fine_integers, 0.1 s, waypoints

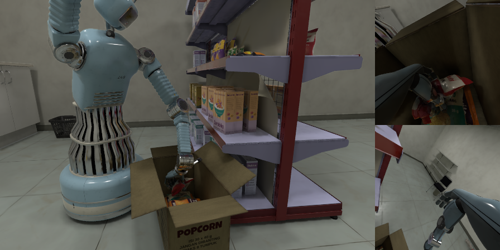R 570 40 1098, 0 0 -100, 100 0 0, 108, tips 16 23 126, 25 155 127, 7 155 127, -11 156 122, -28 156 103. L 408 217 142, 24 17 -95, 97 -12 22, 42, tips 16 -49 130, 25 -118 127, 6 -97 128, -11 -92 123, -28 -93 106. Camera 1115 -467 731, -66 71 -24, 73 68 -2
56990,4034,109766,-22161,-22238,-31,10800,1608,2282,12634,2492,15526,12730,655,15508,12731,-1141,15581,12247,-2805,15589,10297,40842,21660,14211,22813,20589,4639,4194,1642,-4883,12955,2451,-11780,12727,626,-9674,12797,-1129,-9247,12253,-2756,-9328,10637

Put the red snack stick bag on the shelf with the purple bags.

57004,4064,109810,-22167,-22245,-34,10800,1608,2282,12634,2493,15526,12730,655,15507,12731,-1141,15580,12247,-2805,15589,10297,41513,20948,18211,20930,22134,4538,4194,1646,-3791,12714,2510,-11786,12723,627,-8993,12699,-1124,-9118,12198,-2749,-9339,10614
